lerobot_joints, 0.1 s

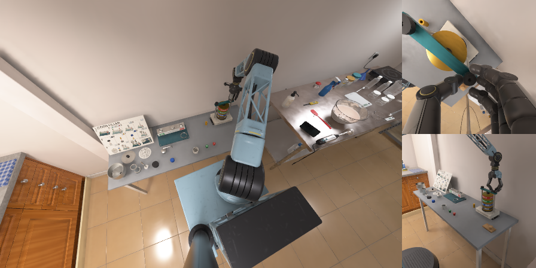R joints 40 69 12 65 -18 44 30, 774 -476 285, 3 -5 -100, 60 -80 6, 29, tips 0 -25 177, 30 9 174, 0 27 180, -30 11 174. Torso joints 845. Camera 3 176 1202, 48 -20 -85, -39 -92 0
{"j1.pos": 39.7, "j2.pos": 69.1, "j3.pos": 12.2, "j4.pos": 65.2, "j5.pos": -17.8, "j6.pos": 44.4, "j7.pos": 30.1, "grip.pos": 19, "thumb_x.pos": 0.0, "thumb_y.pos": -24.6, "thumb_z.pos": 176.5, "index_x.pos": 30.3, "index_y.pos": 8.7, "index_z.pos": 174.4, "middle_x.pos": 0.0, "middle_y.pos": 27.3, "middle_z.pos": 179.5, "ring_x.pos": -30.3, "ring_y.pos": 10.6, "ring_z.pos": 174.4, "t1.pos": 845.4}

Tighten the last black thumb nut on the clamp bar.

{"j1.pos": 39.6, "j2.pos": 69.0, "j3.pos": 12.2, "j4.pos": 65.2, "j5.pos": -17.8, "j6.pos": 44.4, "j7.pos": 30.0, "grip.pos": 19, "thumb_x.pos": 0.0, "thumb_y.pos": -23.6, "thumb_z.pos": 175.5, "index_x.pos": 30.3, "index_y.pos": 10.6, "index_z.pos": 174.4, "middle_x.pos": 0.0, "middle_y.pos": 28.3, "middle_z.pos": 179.6, "ring_x.pos": -30.3, "ring_y.pos": 12.6, "ring_z.pos": 174.4, "t1.pos": 845.5}
